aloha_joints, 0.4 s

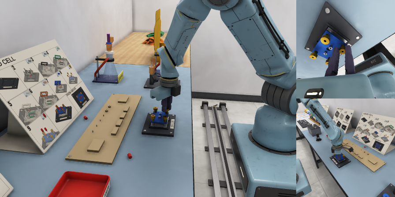R joints -35 39 -61 131 42 48 138, 426 -77 58, 0 -1 -100, -60 -80 1, 15. Torso joints 461. Base. Camera 381 765 459, 13 -91 -40, -99 -14 1
[-0.604, 0.683, -1.059, 2.283, 0.738, 0.843, 2.406, 0.20, 0.461, 0.000, 0.000, 0.000]

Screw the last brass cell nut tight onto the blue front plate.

[-0.630, 0.707, -1.091, 2.287, 0.760, 0.868, 2.492, 0.07, 0.461, 0.000, 0.000, 0.000]
